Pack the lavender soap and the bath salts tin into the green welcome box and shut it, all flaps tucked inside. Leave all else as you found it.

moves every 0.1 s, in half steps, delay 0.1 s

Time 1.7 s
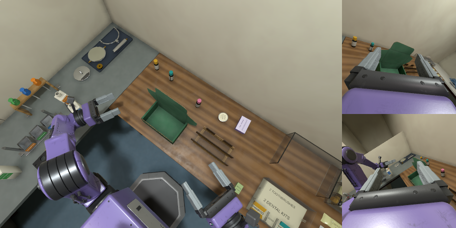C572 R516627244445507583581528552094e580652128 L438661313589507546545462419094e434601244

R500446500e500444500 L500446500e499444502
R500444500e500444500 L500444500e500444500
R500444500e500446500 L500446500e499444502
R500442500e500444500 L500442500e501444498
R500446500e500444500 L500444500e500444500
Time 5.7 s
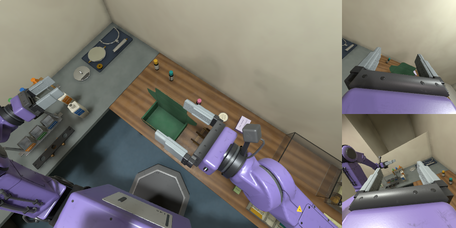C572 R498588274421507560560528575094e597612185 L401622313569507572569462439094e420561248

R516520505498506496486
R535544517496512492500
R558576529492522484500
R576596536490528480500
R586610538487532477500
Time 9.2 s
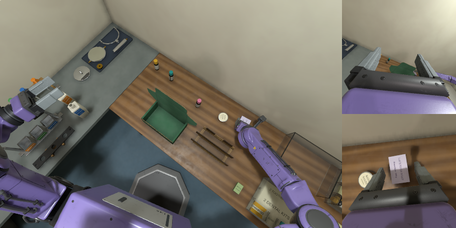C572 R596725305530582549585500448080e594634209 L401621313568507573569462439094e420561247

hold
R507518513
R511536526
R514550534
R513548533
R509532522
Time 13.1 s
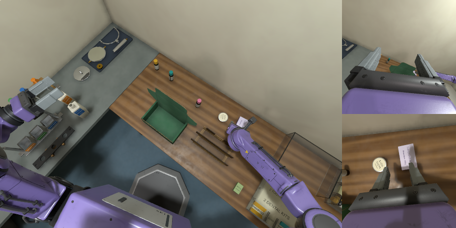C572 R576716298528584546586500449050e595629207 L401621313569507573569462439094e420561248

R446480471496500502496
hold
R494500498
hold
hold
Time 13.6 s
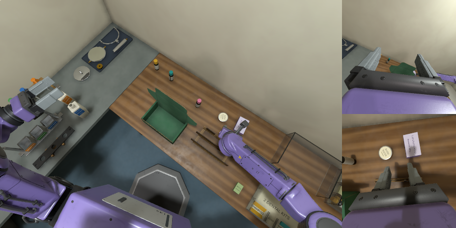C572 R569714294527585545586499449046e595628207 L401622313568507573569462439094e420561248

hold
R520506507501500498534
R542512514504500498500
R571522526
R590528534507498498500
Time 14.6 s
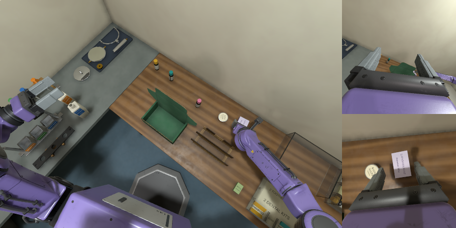C572 R591723303529582549586500450080e595633208 L401621313568507573569462439094e420561248

hold
hold
hold
hold
R507518513
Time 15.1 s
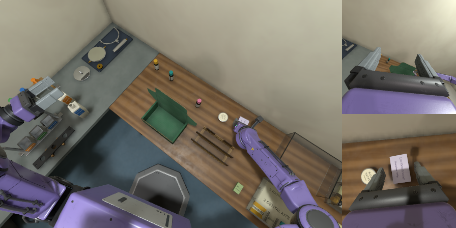C572 R592725305529582550586500450080e594634209 L401621313568507573569462439094e420561248

R516538525
R520550533500498500500
R518548532
R511532521
hold
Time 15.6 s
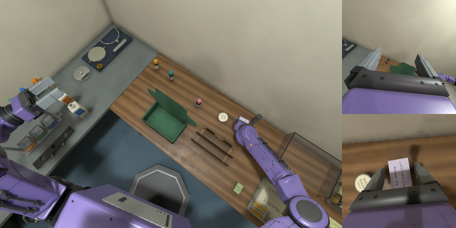C572 R596733310529582550587500450080e591639215 L401622313568507573569462439094e420561248

hold
R502500501500500500497
hold
R502500501500500500497
R500500500
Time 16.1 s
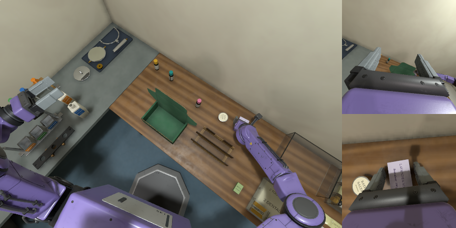C572 R596734310529582550587500450073e590639216 L401621313568507573569462439094e420561248

R500500500500500500497
hold
R498500499500500500497
hold
R500500500500500500497
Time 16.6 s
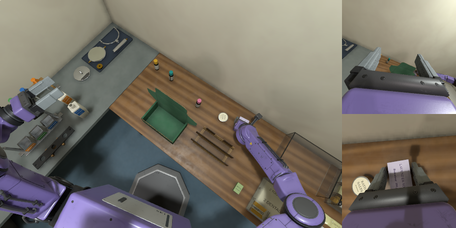C572 R596734310529582550587500450067e590639216 L401621313568507573569462439094e420561248

hold
R500498500500500500497
hold
R500498500500500500497
R500500500
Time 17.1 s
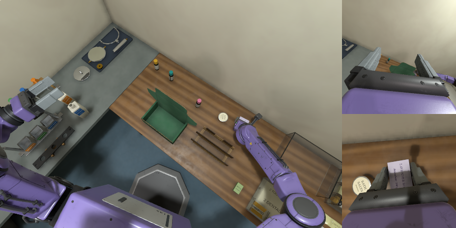C572 R596734310529582550587500450058e590639216 L401621313568507573569462439094e420561248

R500500500500500500497
hold
R500500500500500500497
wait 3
R497474498
R488450493
R463430479499502502500
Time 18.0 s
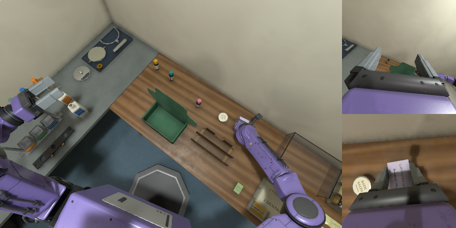C572 R596733310529582550587500450055e591639216 L401621313568507573569462439094e420561248

R433428459496502502500
R407432444495502504500
R396436435495502504500
R390442433495502504500
R387446434495502504500
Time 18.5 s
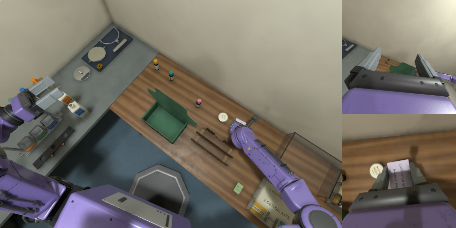C572 R581719301528583548586500449055e595629208 L401621313569507573569462439094e420561248

R382452437493502502500
R378458439
R373466446494502501500
R369474450
R366482458497502500500e469494567
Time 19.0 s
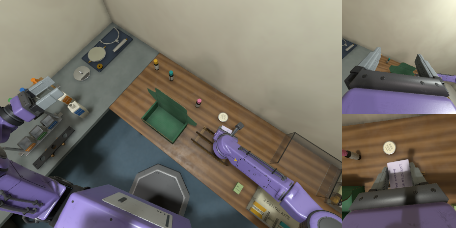C572 R558710289527585545586500448055e593625211 L401621313568507573569462439094e420561248

R362490463
R361496474
R360500489500502500500
R361504507501504498500
R364506527
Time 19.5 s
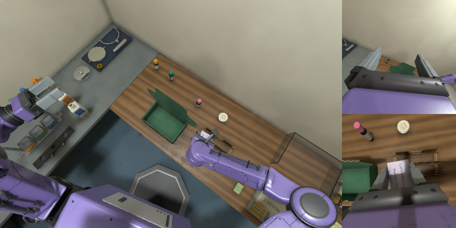C572 R531708284528586544585499447055e582625230 L401621313568507573569462439094e420561247

R369506546501504498500
R375506561503506500500
R384504575503506500500
R392506586506506499500
R399504596506506499500
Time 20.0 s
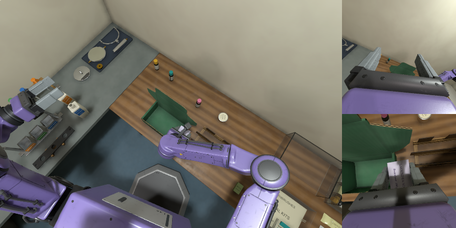C572 R508709292531585544583499444055e564628245 L401622313568507573569462439094e420561247

R402506601506506499500
R407504602506506499500
R412504599506506499500
R427502582506504499500
R444502563
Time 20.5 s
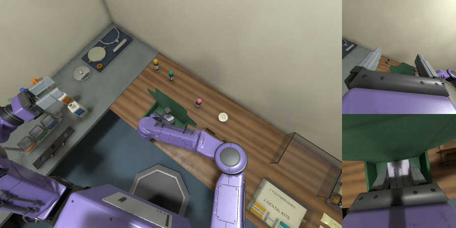C572 R486711313534583544580499440055e536635255 L401622313568507573569462439094e420561247

R468500538
hold
hold
hold
hold
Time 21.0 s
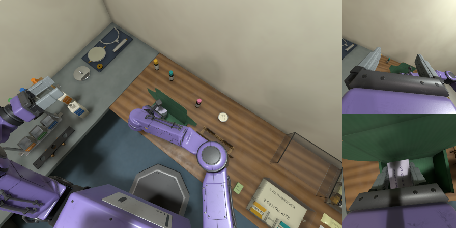C572 R481711320535582545579500439055e530637255 L401621313568507573569462439094e420561248

hold
R504520505
R506542509
R507568513
R507578513
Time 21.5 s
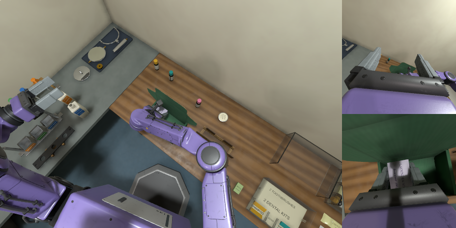C572 R481715321535582546579500439055e530639255 L401621313568507573569462439094e420561247

R506580509501500498500
R504574505
R502564501
R502552501
R500534500
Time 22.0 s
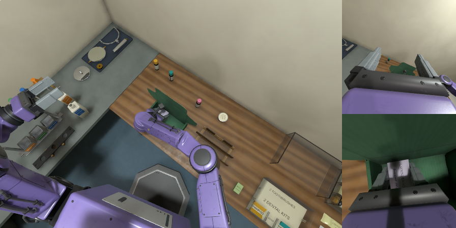C572 R482731322535582546579500439055e524650253 L401622313568507573569462439094e420561247

R500518500500500500508
hold
hold
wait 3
R500474500
R500444497
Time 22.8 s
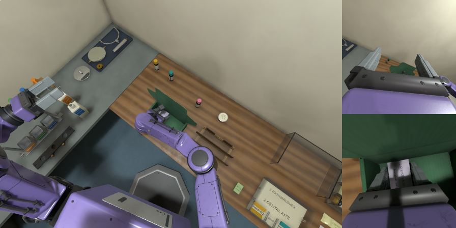C572 R482733323535582546579500439063e523651252 L401622313568507573569462439094e420561248

R495410494
R497394485
R512398464499500502500
R535414441497498500516
R564444420497496500500
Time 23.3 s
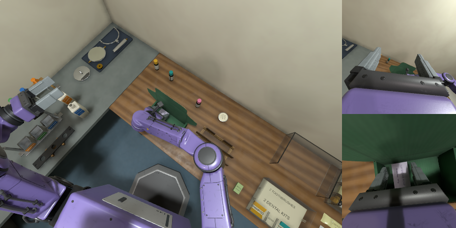C572 R482718321535582546580500440063e529641255 L401622313569507572569462439094e420561248

R585470409496496499500
R600490403496496499500
R607498403496496499500
R609500407496496499500
R612504410496496499500
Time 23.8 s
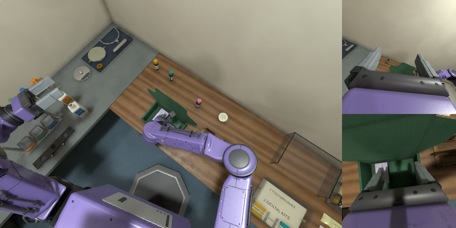C572 R499710302533583546582499442079e556630250 L401621313569507572569462438094e420561248

R616506415496496499500
R619510420
R625514429497498500500
R627516443
R632520470497502500500
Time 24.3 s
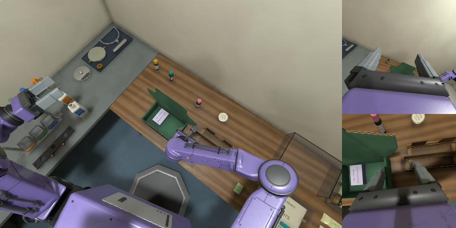C572 R523712286532583545583498445079e577627235 L401621313569507572569462438094e420561248

R630522501
R624524539500506500500
R615526568503508500500
R600524589504512498500
R589522604506512499500
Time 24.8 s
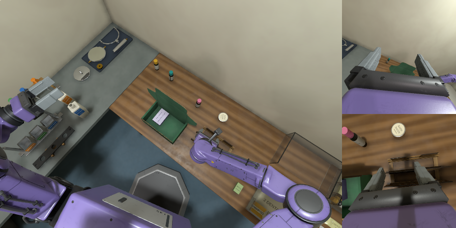C572 R545716289532584544582498443079e587628223 L401621313569507572569462439094e420561247

R582524610506512499500
R577526610506510499500
R565534590504508501500
R547538566
R526530538
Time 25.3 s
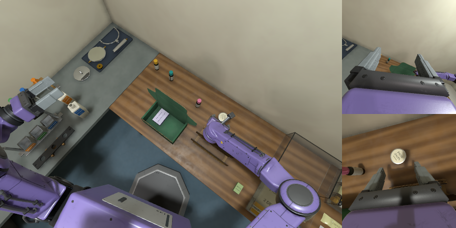C572 R563722311536582544577500436079e583634228 L401622313568507573569462439094e420561247

R511518519
hold
hold
hold
R500500500
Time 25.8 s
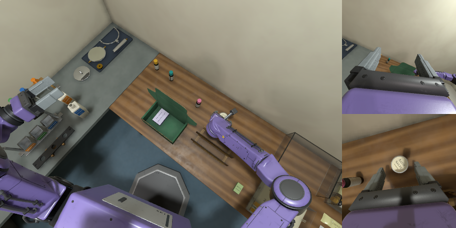C572 R565725314536582544577500436079e582636229 L401621313568507573569462439094e420561248

R504510505
R512530514
R519544522
R522550524
R517540521501500498500
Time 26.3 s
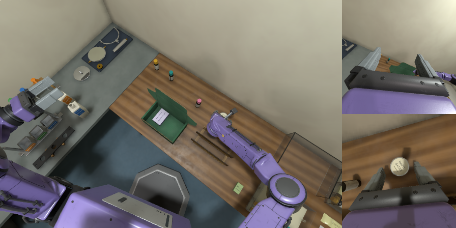C572 R568731317536582544577500436079e580639231 L401621313568507573569462439094e420561248

R510524513
hold
R502502501
R501500498500500500497
hold
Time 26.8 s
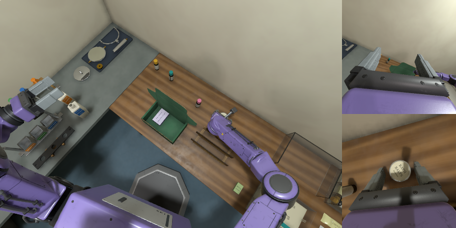C572 R569734319537582544577500436079e579642232 L401621313568507573569462439094e420561247

R500500500500500500497
R500500500
R500500500500500500497
hold
R500500500500500500497
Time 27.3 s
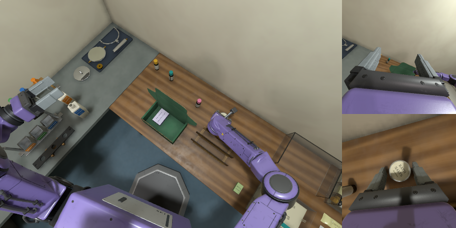C572 R569734318537582544577500436070e579642232 L401621313568507573569462439094e420561248

hold
R500500500500500500497
hold
R500500500500500500497
hold
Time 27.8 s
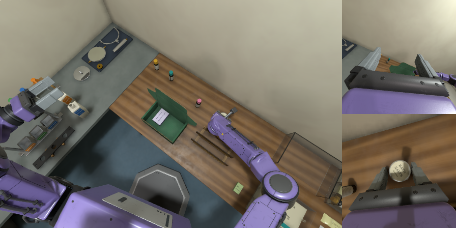C572 R569734319537582544577500436061e579642232 L401621313568507573569462439094e420561247

R500500500500500500497
hold
R500500500500500500497
hold
R500500500500500500497
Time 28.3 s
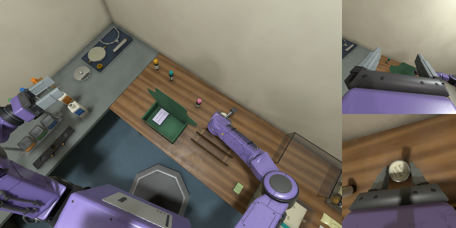C572 R569734319537582544577500436056e579642232 L401621313568507573569462439094e420561248

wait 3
R498472496
R493444487500500500497
R476422462
R457416432497498500500
R441420407
R431424397497496500500
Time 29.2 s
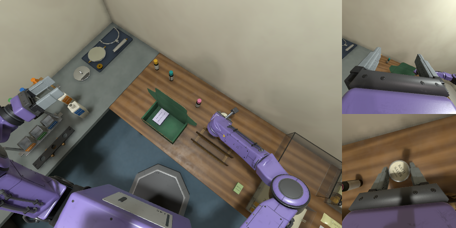C572 R566724314537582544577500436056e583635228 L401622313569507572569462439094e420561248

R420432394
R412440398497498500500
R400450403497498500500
R386460415
R373474433497498500500
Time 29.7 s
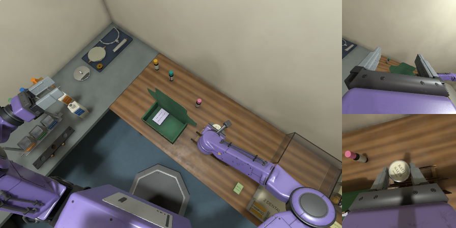C572 R548710292535582544578500438056e587624223 L401621313569507572569462439094e420561248

R362484453497498500500
R360494486
R358502517498498499500
R369510553
R376514576502498501500
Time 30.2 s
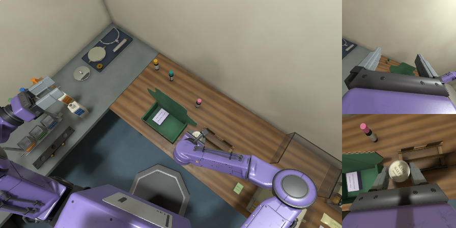C572 R522708287535583544579499439056e571624240 L401621313568507573569462439094e420561247

R388514593
R397514598504500501500
R416512587
R435508569
R460504542
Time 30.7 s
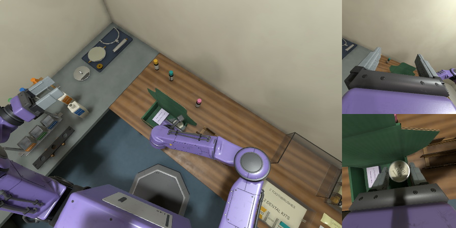C572 R501710304536582545579499439056e551631251 L401622313568507573569462439094e420561247

R480502523
hold
hold
hold
hold
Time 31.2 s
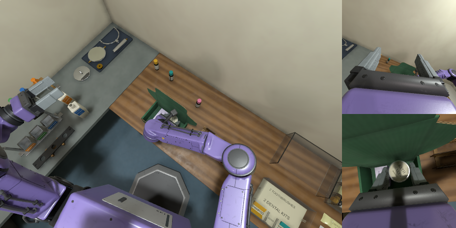C572 R497711308535582545579500439056e548632252 L401621313568507573569462439094e420561248

R503522502
R505544506
R507568508
R506580509502498501500
R504582505
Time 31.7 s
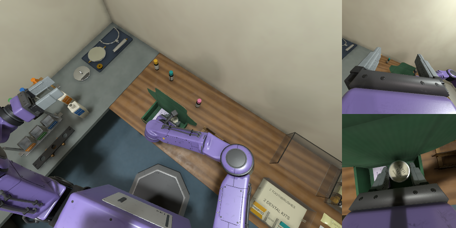C572 R498718309535582545579500439056e547637252 L401621313568507573569462439094e420561247

R504576505
R502564501
R500552500
R498534499
R500518500500500500510
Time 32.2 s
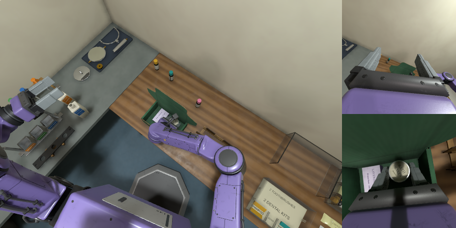C572 R498732310535582546580500440056e544646252 L401621313568507573569462439094e420561247

hold
hold
hold
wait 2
R501474498 L516518509498510506460
R500444497 L533536520496520512460
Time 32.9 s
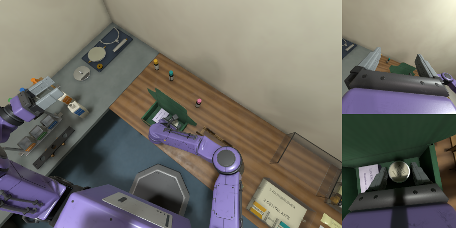C572 R498733310535582546580500440066e544646252 L401621313568507573569462439094e420561248

R496410495 L548556532494532518460
R493394487500498500500 L559566538494538521478e510530573
R502396471500488500500 L562572540495542524500e516538578
R517408455500476500466 L562572540496542525500e524544577
R535434444500464500500 L561572539498542526500e526546571
